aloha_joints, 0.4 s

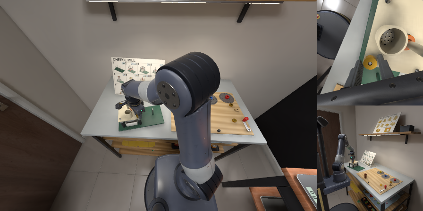R joints -43 31 91 0 59 88, 376 295 121, 0 0 -100, 71 71 0, 34. Torso joints 521. Base. Camera 16 157 680, 62 2 -78, 3 -100 0
[-0.749, 0.533, 1.581, 0.003, 1.027, 1.536, 0.31, 0.521, 0.000, 0.000, 0.000]

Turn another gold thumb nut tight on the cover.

[-0.749, 0.535, 1.580, 0.000, 1.029, 0.631, 0.31, 0.521, 0.000, 0.000, 0.000]
